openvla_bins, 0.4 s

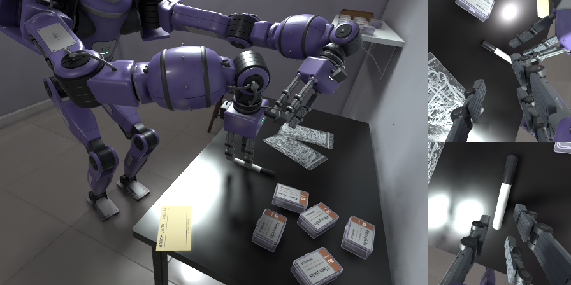R 78 27 687, 2 68 74, -44 67 -60, 32. L 211 -73 700, -56 81 16, -75 -42 -52, 46. Camera 455, 9 -82 -56

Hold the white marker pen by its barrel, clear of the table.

129 143 144 129 128 127 53 128 128 128 128 128 128 91
